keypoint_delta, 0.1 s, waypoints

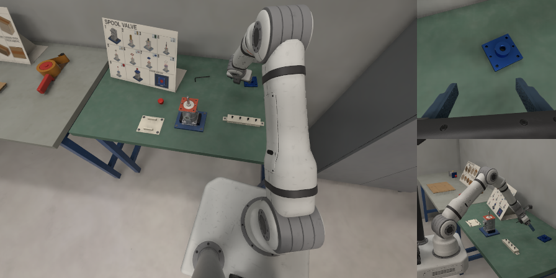R 170 672 721, 24 82 52, 92 -3 -38, 89. Camera 767, 0 88 47, 100 0 0

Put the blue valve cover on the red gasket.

R560539546506493509503497502
